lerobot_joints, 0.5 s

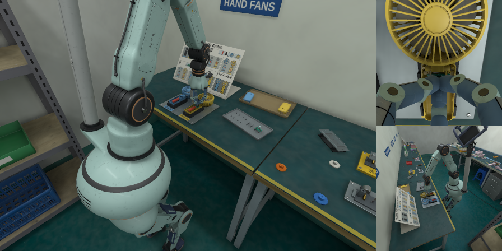R joints -9 15 124 -2 32 130, 367 61 61, 1 1 -100, -50 -87 -1, 0, tips 0 -7 146, 6 4 146, -7 4 147. Torso joints 258. Base. Camera -263 -483 572, 56 54 -63, 70 -72 0
{"j1.pos": -8.8, "j2.pos": 15.0, "j3.pos": 124.4, "j4.pos": -2.0, "j5.pos": 31.7, "j6.pos": 130.3, "grip.pos": 0, "thumb_x.pos": 0.0, "thumb_y.pos": -7.4, "thumb_z.pos": 146.2, "index_x.pos": 6.3, "index_y.pos": 3.9, "index_z.pos": 146.3, "middle_x.pos": -6.6, "middle_y.pos": 3.6, "middle_z.pos": 147.2, "t1.pos": 258.1, "forward.pos": 0.0, "left.pos": 0.0, "turn_left.pos": 0.0}

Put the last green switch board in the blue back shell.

{"j1.pos": -8.9, "j2.pos": 12.2, "j3.pos": 123.4, "j4.pos": -1.7, "j5.pos": 35.9, "j6.pos": 130.2, "grip.pos": 10, "thumb_x.pos": 0.0, "thumb_y.pos": -15.4, "thumb_z.pos": 146.2, "index_x.pos": 13.3, "index_y.pos": 7.9, "index_z.pos": 146.3, "middle_x.pos": -12.6, "middle_y.pos": 7.6, "middle_z.pos": 146.2, "t1.pos": 258.2, "forward.pos": 0.0, "left.pos": 0.1, "turn_left.pos": 0.0}
